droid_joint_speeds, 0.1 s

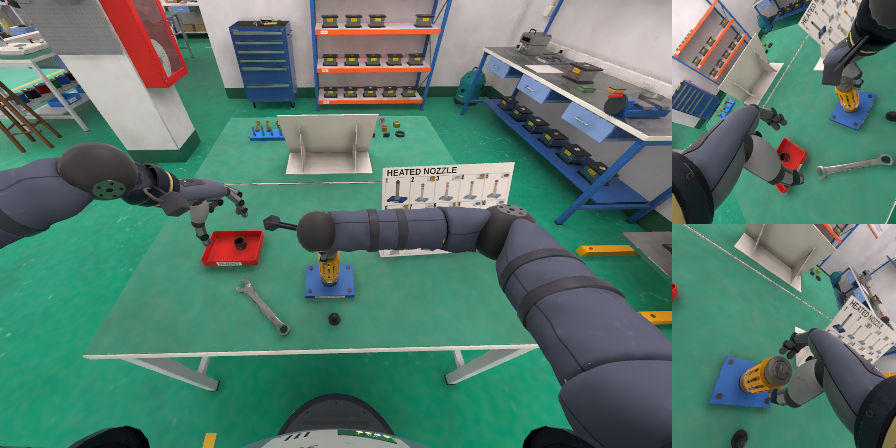R joints 73 13 -91 105 37 -100 104, 497 20 180, 1 0 -100, 97 -25 1, 58, tips 15 11 125, 24 83 125, 6 83 125, -10 41 65, -22 40 58. L joints 87 74 -81 127 78 -62 26, 466 239 309, 0 0 -100, -87 49 0, 80, tips 15 1 125, 24 -94 126, 6 -94 125, -10 -41 67, -21 -39 60. Torso joints 775. Base. Head 0 48. Camera 129 0 685, 67 0 -74, 0 -100 0

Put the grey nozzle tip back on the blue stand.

[0.03, 0.00, 0.04, 0.02, 0.04, -0.04, -0.02, 0.41, 0.000, 0.000, 0.000, 0.000, 0.000, 0.000, 0.000, 0.000, 0.000, 0.000, 0.000, 0.000, 0.000, 0.000, 0.000, 0.00, 0.00, 0.00, 0.00, 0.00, 0.00, 0.00, 0.16, 0.000, 0.000, 0.000, 0.000, 0.000, 0.000, 0.000, 0.000, 0.000, 0.000, 0.000, 0.000, 0.000, 0.000, 0.000, 0.001, 0.000, 0.000, 0.00, 0.00, 0.00]
